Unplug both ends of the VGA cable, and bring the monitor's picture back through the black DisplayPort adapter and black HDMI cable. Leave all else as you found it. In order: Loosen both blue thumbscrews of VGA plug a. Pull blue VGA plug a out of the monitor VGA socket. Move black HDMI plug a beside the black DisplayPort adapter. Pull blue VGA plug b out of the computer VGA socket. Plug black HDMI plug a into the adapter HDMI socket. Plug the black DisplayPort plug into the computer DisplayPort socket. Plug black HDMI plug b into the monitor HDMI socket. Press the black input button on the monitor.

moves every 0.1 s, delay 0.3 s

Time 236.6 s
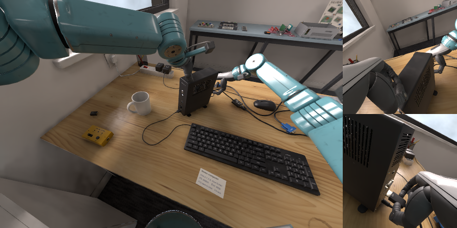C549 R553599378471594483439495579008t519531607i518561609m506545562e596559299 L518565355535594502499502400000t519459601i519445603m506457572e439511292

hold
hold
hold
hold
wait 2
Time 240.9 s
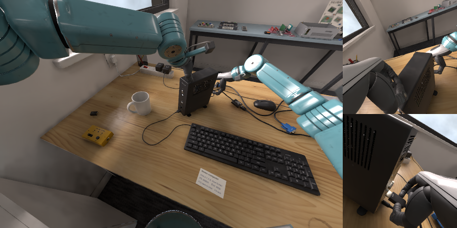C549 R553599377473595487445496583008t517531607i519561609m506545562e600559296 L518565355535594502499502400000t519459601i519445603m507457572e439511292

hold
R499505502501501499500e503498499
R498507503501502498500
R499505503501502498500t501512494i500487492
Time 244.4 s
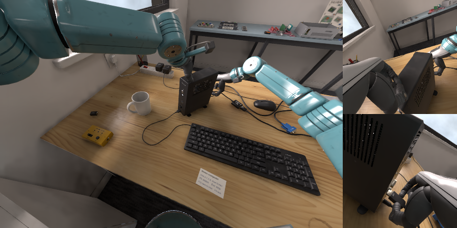C549 R552601377475596488442495582008t519531608i518561608m506545562e599559297 L518565355535594502499502400000t519459601i519445603m507457572e439511292

R499502502500499500500t502523485i505478485
Rt501519488i504481488m500500499
Rt500515491i503485491m500501498
Rt500514492i503486492m500500499
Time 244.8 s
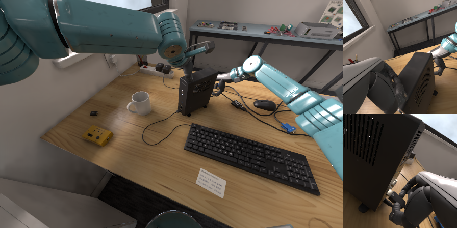C549 R552601377476596487440495580008t519531608i518561608m506545562e599559297 L518565355535594502499502400000t519459601i519445603m507457572e439511292

Rt500516491i502484490m500500501
Rt500518490i501482488
R500502500t501520488i501479486
Rt502522487i502478485
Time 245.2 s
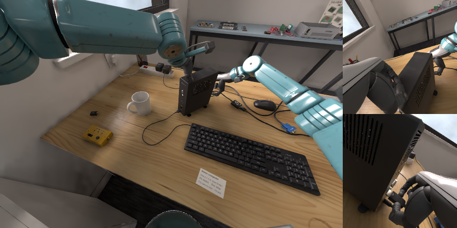C549 R552601377476596487440495580008t519531607i521561609m506546561e598559297 L518565355535594502499502400000t519459601i519445603m507457572e439511292

Rt503524485i504476483
Rt502520487i504480486 L500521499
Rt502517490i504483489m500500499
Rt501512493i503487492
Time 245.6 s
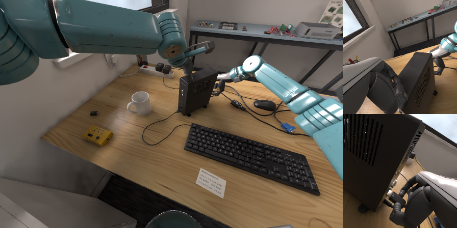C549 R552601377476596487440496580008t518531607i518561609m506546562e599559297 L518565355535594502499502400000t519459601i519445603m507457572e439511292

Rt501511493i503488493
Rm500500501
Rt500513492i501485491
Rt501516491i502483489
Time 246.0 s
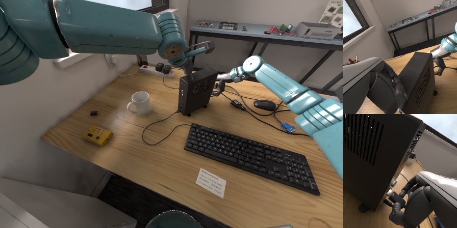C549 R552601377476596487440496580008t519531607i519561609m506546561e599559297 L518565355535594502500502400000t519459601i519445603m507457572e439511292

Ri503484490
Rt501513493i503486492
Rt500511494i502488493
hold
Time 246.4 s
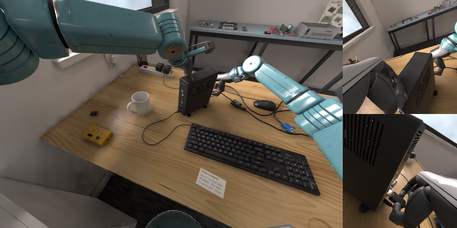C549 R552601377476596487440496580008t519531607i518561608m506546562e599559297 L518565355535594502500502400000t519459601i519445603m507457572e439511292

hold
R499501501
hold
R499501500t501512493i503487492
R498501500t501515492i503484491m500499500
R498500499t501517490i504482489
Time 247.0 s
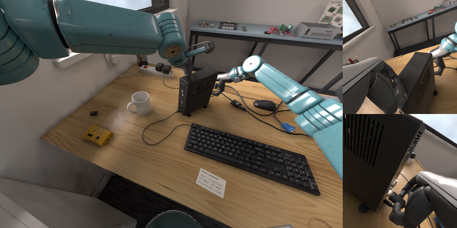C549 R552600377476596487440496580008t518531607i518561608m506546562e599559297 L518565355535594502500502400000t519459601i519445603m507457572e439511292

Rt501519489i502480487
R498501498t503522487i502478484
Rt504524485i505476482
hold
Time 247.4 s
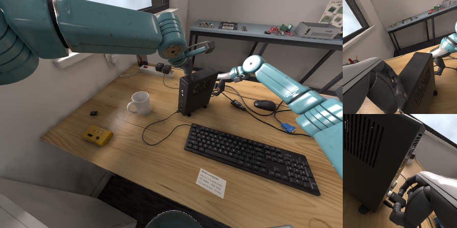C549 R551600376476596487440496580007t517531607i519561609m506545562e599559297 L518565355535594502500502400000t519459601i519445603m507457572e439511292

hold
Ri506476483
hold
R497502500
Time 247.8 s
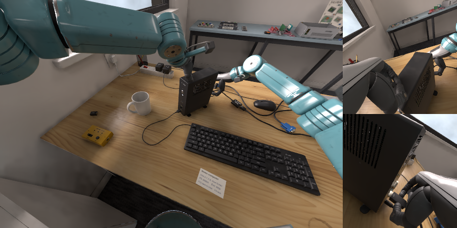C549 R551600376476596487440496580007t517531607i518561609m506545562e599559297 L518565355535594502500502400000t519459601i519446603m507457572e439511292

R496502500
R495502499
R493501498
R493501498
R493501498
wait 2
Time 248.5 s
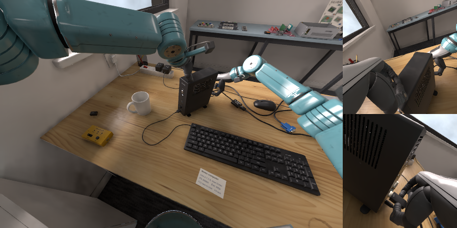C549 R551600376476596487440495580007t517531607i518561609m506545562e600559296 L518565355535594502500502400000t519459601i519446603m507457572e438511292

hold
R493502498
R492502497
R491501497
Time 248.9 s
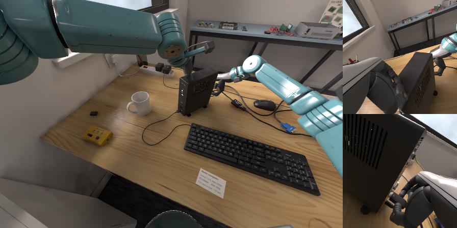C549 R551600376476596487440496580007t517531607i518561609m506545562e600559296 L518565355535594502500502400000t519459601i519446603m507457572e438511292

R490501496
R491501497
R491502497
hold
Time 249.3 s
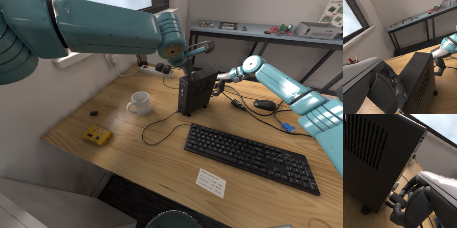C549 R550599375476596487440496580007t517531607i518561609m506545562e600559296 L518565355535594502500502400000t519459601i520446603m507457572e438511292

hold
R493502498t503520487i505479485
R495502499t503518490i504481488
R496502499t503516491i504483489
R497502500t502514492i503484490
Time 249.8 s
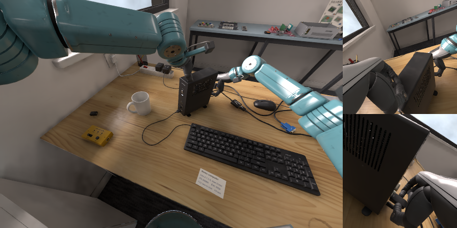C549 R550600375476596487441496580007t517531607i518562609m506545562e600559296 L518565355535594502500502400000t519459601i520446603m507457572e438511292

R498503500t502513492i503485491
Rt501512493
Rt502512494i499486492
Rt503511494
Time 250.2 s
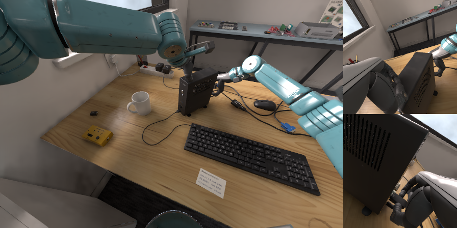C549 R550600375475596487440495580007t517531607i522562609m506545562e600559296 L518565355535594502500502400000t519459601i520446603m507457572e439511292

hold
Ri502487493
hold
hold
hold
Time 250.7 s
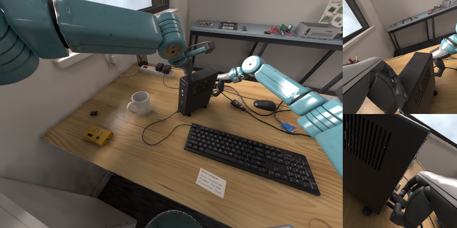C549 R550600375476596487440496580007t517531607i518562609m506545562e600559296 L518565355535594502500502400000t519459601i519446603m507457572e439511292

hold
R502502502
R504502504
R504502504t501509495i502489494
Rt500508496i502490495
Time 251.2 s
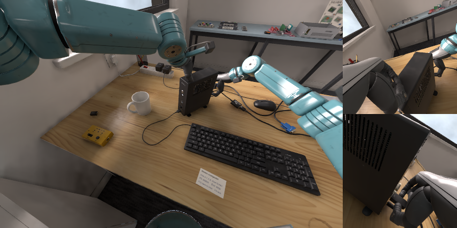C549 R550600375476596487440495580007t517531607i518562609m506545562e600559296 L518565355535594502500502400000t519459601i519446603m507457572e439511292

Rt500509495i502489494
Rt500510495i502488494
R500502502500500500500t500511494
Ri503488493
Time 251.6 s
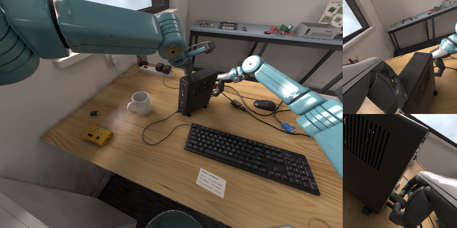C549 R550600375476596487439496579007t518531607i518561609m506545562e600559297 L518565355535594502499502400000t519459601i519445603m507457572e439511292

hold
hold
hold
hold
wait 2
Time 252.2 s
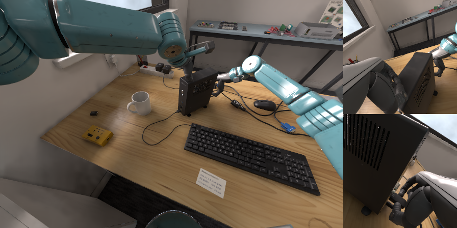C549 R550600376476596487439496579007t519531607i520561609m506545562e599559297 L518565355535594502500502400000t519459601i519446603m507457572e439511292

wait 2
Rt500509496i501489494
R501502502500500500500t500504498i500495498
R502502501t500499500i500501500
R503502501
R502502502t500498500i500502500
Rt500497500i500502499
Rt500495500i500504499m500500501
Rt499497500i498505499m500499505
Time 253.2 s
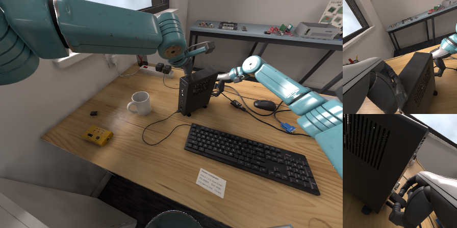C549 R551600375476596487440495580009t519530607i520563609m506545562e600559296 L518565355535594502499502400000t519459601i519445603m507457572e439511292

Ri498503500m500498507
Ri498501500m500498508
Rm500500506
Rm500501504
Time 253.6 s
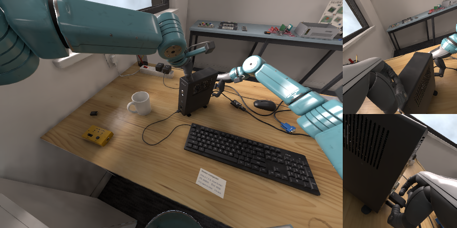C549 R551600376476596487440495579016t518526607i519568608m506544565e600559296 L518565355535594502500502400000t519459601i519445603m507457572e439511292

hold
Rm500500502
Rm500500501
hold
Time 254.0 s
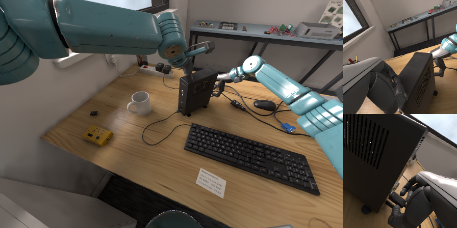C549 R551600376476596487439495579016t518526607i517568608m506544573e600559296 L518565355535594502500502400000t519459601i519445603m507457572e439511292

hold
R504496504 L500512499
R508490506 L500503499
R511486509 L499491499
R514486510 L499479500t499505503i499496503
R521484514 L499475500t500503501m500500502
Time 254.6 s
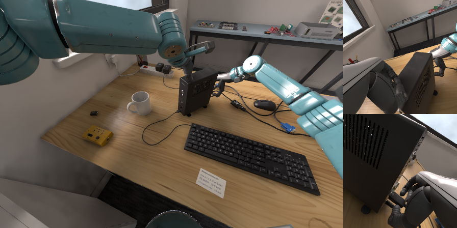C549 R552598376476596487440495580016t518526607i517568608m506543574e600558297 L518565354534594501499501400000t519459602i519445604m507457572e439511292

R526483517 L500481500
R520488514 L500491501
R508495506
R502500501500500499500
